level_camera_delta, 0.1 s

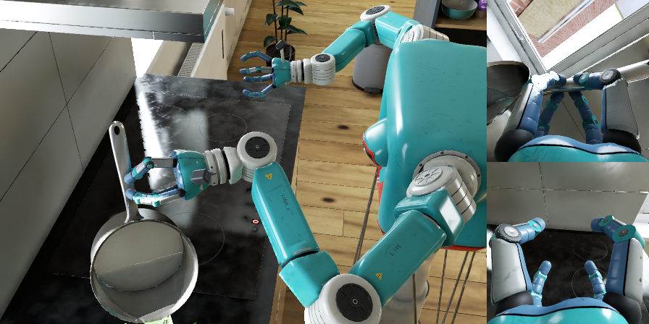R -2 881 1403, -99 11 4, 10 70 71, 79, tips 0 -46 123, 46 0 122, 0 46 123, -46 0 123. L -190 654 705, -96 4 -28, 1 -98 -18, 22, tips 0 19 119, 12 0 122, 0 -17 120, -10 0 122. Camera 1132, -1 65 76, 100 1 0

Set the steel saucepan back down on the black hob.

R501500500500500500501t500500500i500500500m500500500r500500500 L502498499500500500485t500480487i461500462m500532474r537500462
